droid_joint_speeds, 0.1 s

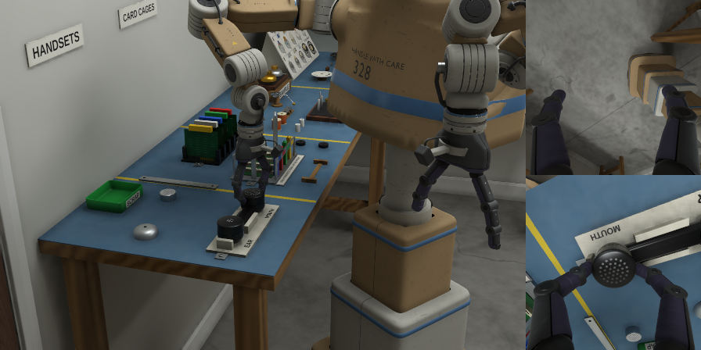R joints 96 26 -118 119 -65 -8 164, 303 -205 56, 0 0 -100, 96 28 0, 51, tips 0 -34 146, 0 34 146. L joints -31 134 28 103 -69 33 -139, 361 435 266, 0 0 -100, 0 -100 0, 126, tips 0 75 146, 0 -74 147. Torso joints 622. Base. Camera 1124 1047 754, -52 -76 -40, -82 57 -2

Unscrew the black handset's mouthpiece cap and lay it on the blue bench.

[0.04, -0.04, -0.07, -0.01, 0.05, 0.02, -1.58, 0.71, 0.000, 0.000, 0.000, 0.000, 0.000, 0.000, 0.00, 0.00, 0.00, 0.00, 0.00, 0.00, 0.00, 0.00, 0.000, 0.000, 0.000, 0.000, 0.000, 0.000, 0.000, 0.000, 0.000, 0.00]
